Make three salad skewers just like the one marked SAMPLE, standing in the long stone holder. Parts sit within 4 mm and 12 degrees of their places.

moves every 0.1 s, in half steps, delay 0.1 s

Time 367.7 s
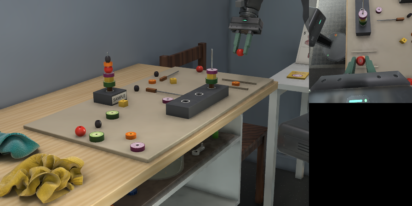C517 R572570641473587458416500554028e600467591

R445446429
R443452427
R441456425
R439462423
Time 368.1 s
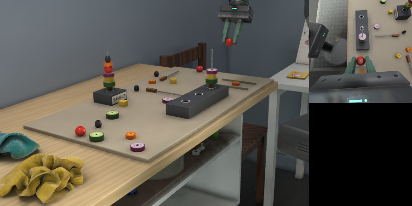C517 R559559626473587458416500554028e599460575

R441470423
R445480429
R452490440
R468506457
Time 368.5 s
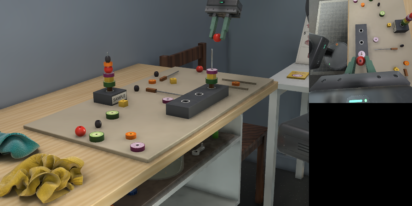C517 R547554611473587458416500554028e598456565

R482518474
R491518489
R498512496
hold
